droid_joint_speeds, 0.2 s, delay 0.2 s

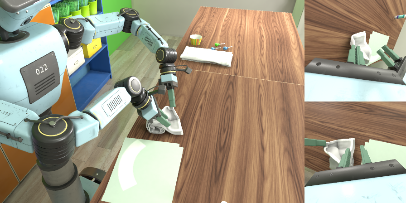R joints 79 -3 -93 86 -133 65 60, 464 186 92, 49 38 -78, 62 -79 0, 30. L joints 62 80 -79 111 101 -41 -146, 436 317 69, 38 -51 -77, 11 -80 59, 2. Torso joints 339. Camera 757 -472 718, -37 71 -60, 89 45 -2

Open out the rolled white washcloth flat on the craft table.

[-0.08, -0.37, 0.01, -0.67, 0.05, -0.23, -0.23, 0.73, -0.10, 0.10, 0.00, -0.02, 0.29, 0.13, -0.31, 1.00, 0.000]
